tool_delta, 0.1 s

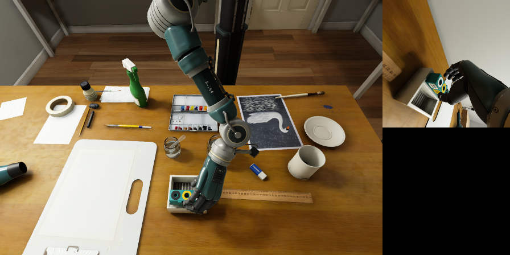R -6 587 194, -60 80 0, 3 1 -100, 46, tips 15 16 125, 21 77 126, 4 77 126, -12 77 121, -27 79 109. Base. Camera 685, -2 80 60, 100 3 0

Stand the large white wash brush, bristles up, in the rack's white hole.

R490500487500500500501t500500500i500500500m500500500r500500500l500500500 B500500500
